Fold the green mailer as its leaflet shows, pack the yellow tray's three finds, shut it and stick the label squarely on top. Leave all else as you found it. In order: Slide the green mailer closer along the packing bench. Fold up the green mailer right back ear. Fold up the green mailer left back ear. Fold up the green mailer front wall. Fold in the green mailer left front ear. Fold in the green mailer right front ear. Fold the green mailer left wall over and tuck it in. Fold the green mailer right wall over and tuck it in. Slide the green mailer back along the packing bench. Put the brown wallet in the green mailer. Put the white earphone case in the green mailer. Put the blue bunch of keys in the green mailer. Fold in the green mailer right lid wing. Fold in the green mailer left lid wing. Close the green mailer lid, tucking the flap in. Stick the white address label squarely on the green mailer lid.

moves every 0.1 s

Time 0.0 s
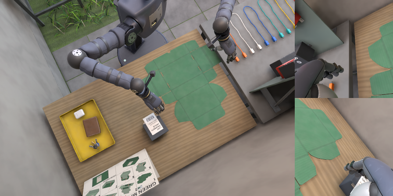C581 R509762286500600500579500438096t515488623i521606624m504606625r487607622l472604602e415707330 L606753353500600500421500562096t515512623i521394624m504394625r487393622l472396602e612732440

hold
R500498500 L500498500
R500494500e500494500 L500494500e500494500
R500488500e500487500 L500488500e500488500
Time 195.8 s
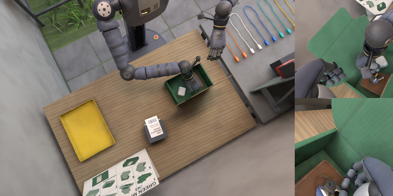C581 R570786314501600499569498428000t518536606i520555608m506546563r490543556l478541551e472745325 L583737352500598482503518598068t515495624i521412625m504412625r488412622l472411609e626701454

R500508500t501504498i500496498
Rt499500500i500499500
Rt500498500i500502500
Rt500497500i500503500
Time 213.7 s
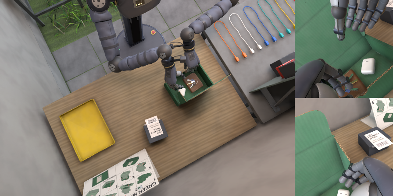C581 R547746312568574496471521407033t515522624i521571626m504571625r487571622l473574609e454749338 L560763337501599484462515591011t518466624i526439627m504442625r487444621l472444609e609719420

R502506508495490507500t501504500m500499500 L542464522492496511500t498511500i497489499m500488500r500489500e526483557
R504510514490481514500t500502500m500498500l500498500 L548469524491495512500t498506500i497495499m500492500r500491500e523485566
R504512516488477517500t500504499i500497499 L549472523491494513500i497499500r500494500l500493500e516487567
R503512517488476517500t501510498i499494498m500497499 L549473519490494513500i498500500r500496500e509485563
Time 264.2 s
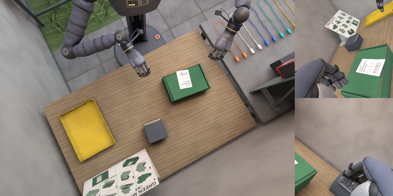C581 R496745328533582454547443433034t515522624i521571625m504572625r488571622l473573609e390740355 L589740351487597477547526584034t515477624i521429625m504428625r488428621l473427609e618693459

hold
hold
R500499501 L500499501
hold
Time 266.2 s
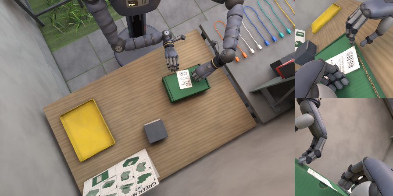C581 R542771339516550415508414450021t515529624i521565625m504565626r488565622l473568609e453767376 L576770331499600499590502543035t515479624i521429625m504428625r488428621l473427609e615720416

hold
hold
L500506500
R500501499500500500500
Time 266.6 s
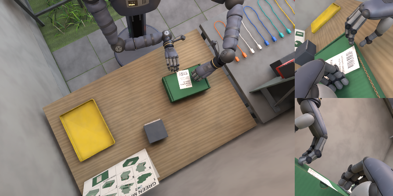C581 R542772339516551415509414450021t515529624i521565625m504565626r488565622l473568609e453767376 L576770331499600499590501543035t515478624i521429625m504428625r488428621l473427609e615720416

R501501496 Lt499499500
R503502490499500500500 L500507500t499498500
R504501488 L500508500i500499500
R504500490 Lt500494499i500502500m500501500
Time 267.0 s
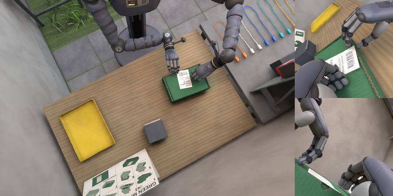C581 R543772335516550415509413451021t515529624i521565625m504565626r488565622l473568609e453767375 L576770331499600499590501543035t516478624i521428625m504428625r488428621l473427609e615720416

R503498494 Lt500492499i500503500m500502500
R501495496500500501500
R501494497
R501494497t501503500 Lt500494499
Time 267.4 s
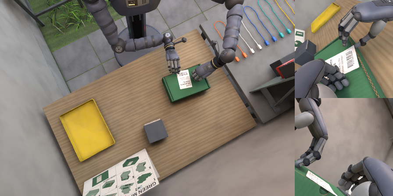C581 R544770335516550415509413451024t514526625i521565625m504565626r488565622l473568609e454766374 L576770331499600499590501543032t515477624i521431625m504430625r488428621l473427609e615720416

R501494497t501504499 Lt500495500
R501495497t501505499 Lt500497500i500499500
R501496496t501506499
R502496494 Lt500498500m500499500
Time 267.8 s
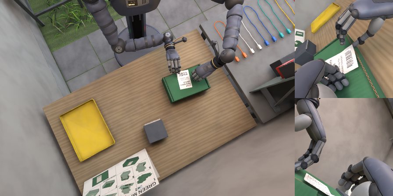C581 R544768334516550415509413451023t514526625i521565625m504565626r488565622l473568609e454766374 L576770331499600499590501543031t515477624i521431625m504430625r488428621l473427609e615720416

R502497493t502506499 Lt500499500i500499500
R503498492t502506499
R502499493t503506499
R502500496t503506499
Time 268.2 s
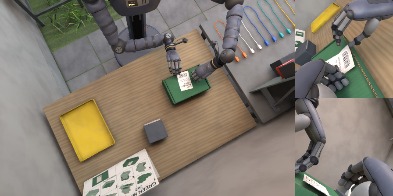C581 R544767332515550415509413451020t515529624i521565625m504565626r488565622l473568609e454765373 L576770331499600499590501543031t514476624i521430625m504429625r488428621l473427609e615720416

hold
Rt500499500
Rt499497501
hold
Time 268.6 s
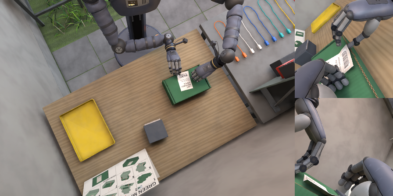C581 R545767332516550415509413451019t516531624i521565625m504565626r488565622l473568609e454765373 L576770331499600499590501543031t514475624i521430625m504429625r488428621l473427609e615720416

Rt499498500
R501502498
hold
hold
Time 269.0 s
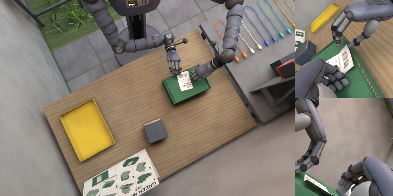C581 R545767331516550415509413451020t515530624i521565625m504565626r488565622l473568609e454765373 L576770331499600499590501543031t514475624i521430625m504429625r488428621l473427609e615720416

hold
R502500498
R504499497
R505499496t500499501
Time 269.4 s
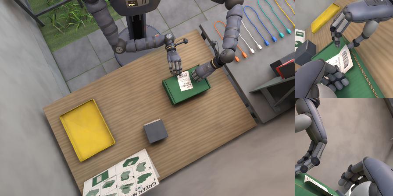C581 R546767331516550415509413451020t515529624i521565625m504565626r488565622l473568609e455764373 L576770331499600499590501543031t514475624i521430625m504429625r488428621l473427609e615720416

R505500496t500499500
R504501497
hold
hold
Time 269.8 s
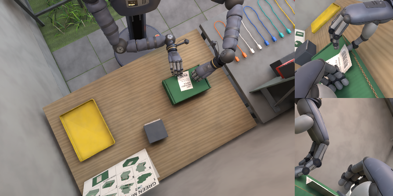C581 R547767330516550415509413451021t515529624i521565625m504565626r488565622l473568609e456764373 L576770331499600499590502543031t514475624i521430625m504429625r488428621l473427609e615720416

hold
R504501499501499500500
R508502498501497500500
R510501498500497500500 Lt501500500
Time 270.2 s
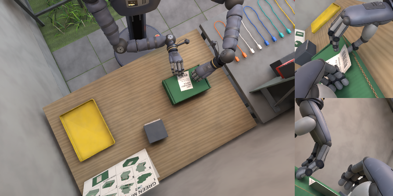C581 R549767330518550415510414451021t515529624i521565625m504565626r488565622l473568609e457764373 L576770331499600499590502543031t514475623i521430625m504429625r488428621l473427609e615720416

R509500498500497500500
R509500498500497500500
R508500497500497500500e503496496 Lt502498500i500501500m500501500
R506500497500498500500e502496495 Lt502497500i500502500
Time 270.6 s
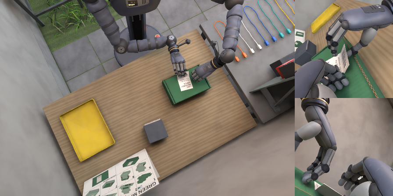C581 R552767329521550416512413452021t515529624i521565625m504565626r488565622l473568609e458763372 L576770331499600498590502543031t514475623i521430625m504429625r488428621l473427609e615720416

R503501497500498500500
R502501498
Lt501498501
Lt501499501i500499500
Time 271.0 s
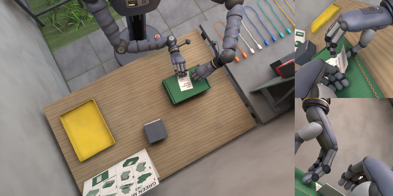C581 R553767329522550416513413452021t515529624i521565625m504565626r488565622l473568609e458762371 L576770331499600499590502543029t514475624i521431625m504430625r488428621l473427609e615720416

hold
Lt501504501i500497500m500499500
Lt502504501
R500501499t500503500i500497500m500497500r500497500l500497500 Lt502505501
R500502499t500504499i500498499m500498499 L500508501
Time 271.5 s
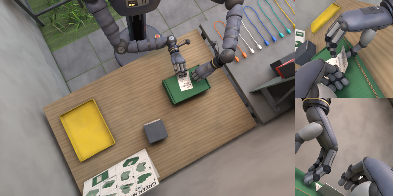C581 R553767329522550416513413452020t515529624i521564625m504564626r488565622l473567609e458762371 L576770331499600499590501543032t514476624i521429625m504429625r488428621l473427609e615720416

R500503500t500502500i500497500m500497500r500497500l500497500 Lt502505501
R501503501t500503500i500497500m500497500r500497500l500497500 L500509501t503505501
R501503501t500502501m500496501r500495500l500495500
R501503501t500503501i500496500m500496500
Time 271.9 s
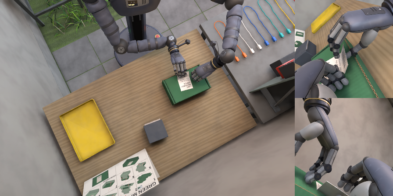C581 R553767329522550416513413452012t515533624i521560625m504560626r488560622l473562609e458762371 L575770331499600499590501543033t514477624i521429625m504429625r488428621l473427609e615720416

R500503500t500504500i500496500m500494499r500495500l500494500 L501509502t503505501
R500503500t500505500i500496500m500494499r500495500l500494500 Lt503505502
R500503500t500505500i500495500m500495500r500495500l500494500
R501502500t500505500i500495500m500496500r500496500
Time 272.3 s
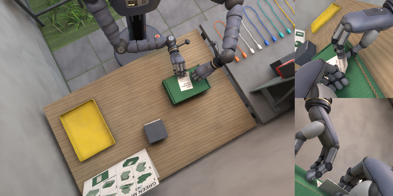C581 R552768330522550416513413452001t515538625i521555625m504553625r488554622l473555610e458763372 L575770331499600498590501543033t514477624i521429625m504429625r488428621l473427609e615720416

Rt500505500i500495500r500497500 L501510502t503506501
Rt500506498i500498499m500499499r500499499l500497500 Lt504506501
Rt502514494i499495497m500497498r500497499
Rt503522490i499491495m500495497r501496498 Lt504507501
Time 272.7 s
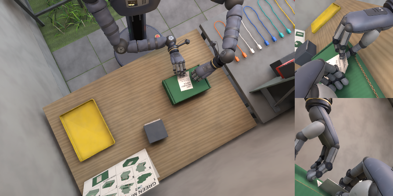C581 R552768330522550416513413452000t515540624i521553625m504553625r487552622l473551610e458763372 L575770331499600498590501543033t514477624i521429625m504429625r488428621l473427609e615720416

Rm500494497
Ri499489495m501493496l500499500
Rt502519492r500499500
hold
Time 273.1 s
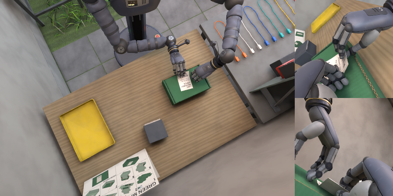C581 R552768330522550416513413452000t515542623i520552624m504552625r488550621l473550610e458763372 L575770331499600498590501543033t515477624i521429625m504429625r488428621l473427609e615720415

Rm500493497
Rr500498499
R502501499
Lt505507502
Lt505508502
hold
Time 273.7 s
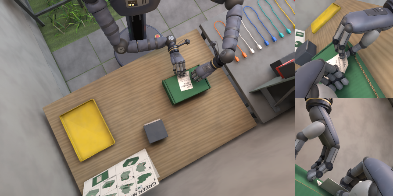C581 R552768330522550416513413452000t515542623i520552624m504552625r488550621l473550610e458763372 L575770331499600498590501543033t515477625i521429625m504429625r488428621l473427609e615720415

hold
R502500498
R502499498
R502498498
R501497498
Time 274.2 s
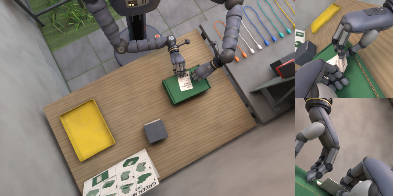C581 R553768330522550416513413452000t515542623i520552624m504552625r488550621l473550610e458762372 L575770331499600498590501543033t515477625i521429625m504429625r488428621l473427609e615720415

R501497499
R501498499 Lt504508500
hold
hold
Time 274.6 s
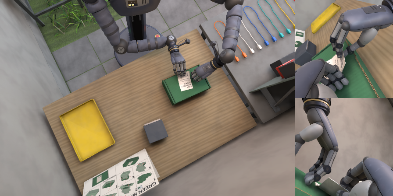C581 R553767329522550416513413452000t515542623i520552624m504552625r488549620l473550610e458762371 L575770331499600498590501543034t515477624i521429625m504429625r488428621l473427609e615720415

Lt504508501
hold
hold
R501499498t502518492m501493496 Lt503508502
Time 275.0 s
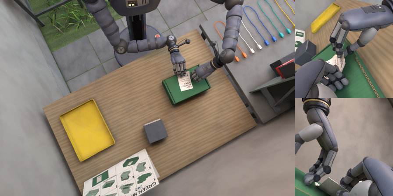C581 R553766329522550416513413452000t515542623i520552624m504552625r488549620l473550610e458762371 L575770331499600498590501543034t515477624i521429625m504429625r488428621l473427609e615720415

R502497498
R502496498
R502496498
R501496497
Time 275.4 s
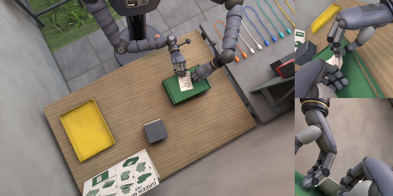C581 R553765329522550416513413452000t515542623i520552624m504552625r488549620l473550610e458762371 L575770331499600498590501543034t515477624i521429625m504429625r488428621l473427609e615720415

R501496497 Lt503509501
R501496498
R502496498
hold
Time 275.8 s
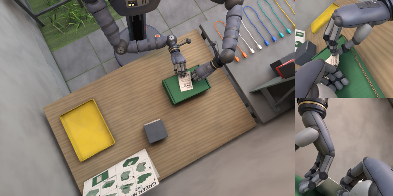C581 R553763328522550416513413452000t515542623i520552624m504552625r488549620l473550610e458761370 L575770331499600498590501543034t515478624i521429625m504429625r488428621l473427609e615720415

hold
hold
L502504503
R501500499t501517493 L503497504
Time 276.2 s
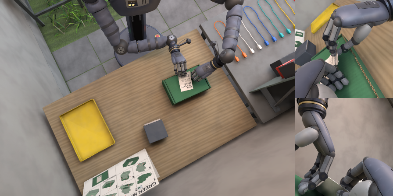C581 R553763328522550416513413452000t515542623i520552624m504552625r488549620l473550610e458761370 L576770331499600499591501543037t517481625i521429625m504429625r488428621l473427609e615720416

R501495498 L507487504
R501488496 L512476505499498502500t500502500
R500483495e502492492 L520471507497491504500t498497500
R501480494e503487486 L526469508495483507500t497493499
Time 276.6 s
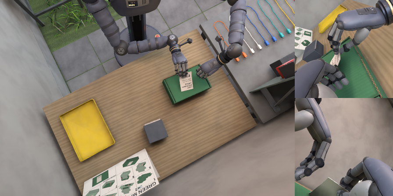C581 R553757326522550416513413452000t515542623i520552624m504552625r488549620l473550610e459760368 L582760333495600496586506550040t517483625i521429625m504429625r488428621l473427609e617717421

R503479493e504483483 L531470509495478508500
R504480491500499500500e503485485 L529473508495479508500t499496499
R505483488500495500500e498484483 L518482504496487505500
R506488485500492500500e493482479
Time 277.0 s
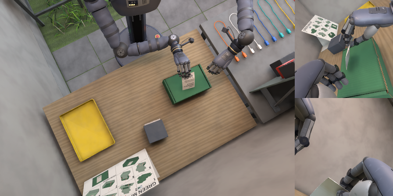C581 R556749322526550417515413452000t515542623i520552624m504552625r488549620l473550610e459753361 L592751336488598488571517569034t515478624i521429625m504429625r488428621l473427609e620710434

R507491483500490500500e490483480
R507493484500490500500e490488484 L499501499
R505494491500493499500
hold
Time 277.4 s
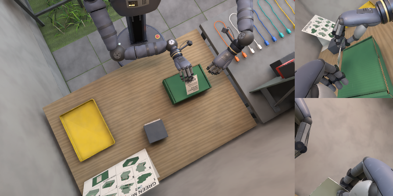C581 R559747317536550421520413454000t515542623i520552624m504552625r488549620l473550610e456748355 L591751335488599488571517568034t515478624i521429625m504429625r488428621l473427609e620710434

hold
hold
hold
hold
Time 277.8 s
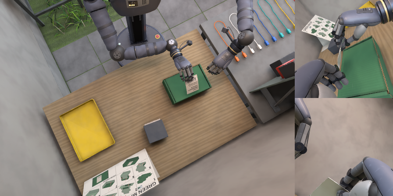C581 R559747317536550421520413454000t515542623i520552624m504552625r488549620l473550610e456748355 L591751336488599488571517568034t515478624i521429625m504429625r488428621l473427609e620710434

R498500500
R498500501 L500501500
hold
hold
hold
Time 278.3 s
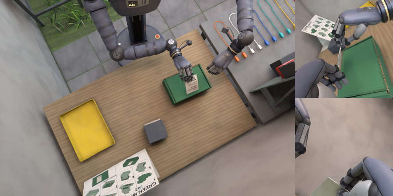C581 R558747317536550421520413454000t515542623i520552624m504552625r488549620l473550610e455748355 L591751335488599488571517568034t515478624i521429625m504429625r488428621l473427609e620710434

R499506503500501500500
R498511505t500517493m500492496
R498513505
R499512503 L499500499
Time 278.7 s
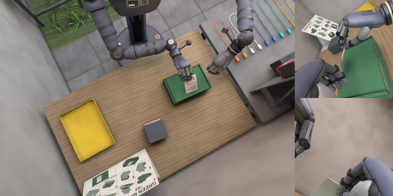C581 R558750319535550421520413454000t515542623i520552624m504552625r488549620l473550610e455750356 L591751336488599488571517568034t515478624i521429625m504429625r488428621l473427609e620710434

R499511501 L499501497501501500500
R499509501 L498503494501503499500
R498509504 L497505490501505498500
R497510507 L496506487502506497500
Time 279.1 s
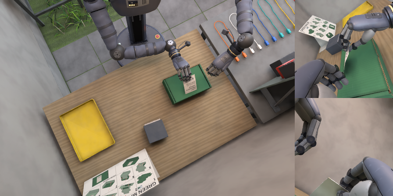C581 R557755320535550421520413454000t514542623i520552624m503552625r488549620l473550610e455752358 L591752333489599490574515566034t515478624i521429625m504429625r488428621l473427609e619712430

R496512509e498504503 L496506486502507497500
R496513509e498504503 L496507486502507497500
R496514508e498505505 L496507486502507497500
R496515508e498507506 L496507486503507497500
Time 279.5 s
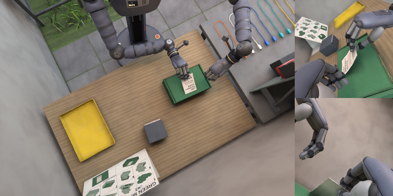C581 R556760323535550421520413454000t514542623i520552624m503552625r488549620l473550610e454754359 L589755327492599494581510558034t515478624i521429625m504429625r488428621l473427609e617716420

R497515506e499506505 L496507486503507497500
R498514505 L496507486502507497500
R498513503 L497505489501506497500
R499511502 L498504492501504498500
